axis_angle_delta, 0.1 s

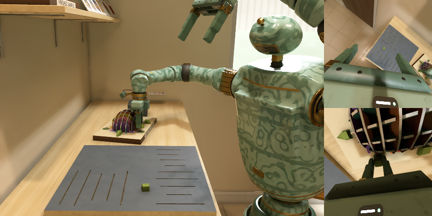R 441 -482 58, 0 1 -100, -59 -81 -1, 23. L 522 107 473, 53 0 -85, 0 -100 0, 110. Base. Camera 916 751 490, -42 -87 -26, -90 43 2

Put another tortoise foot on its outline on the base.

right position: 0.1 0.1 -0.3; gripper: 0.0
left position: 0.0 0.0 0.0
base: 0.0 0.0 0.0
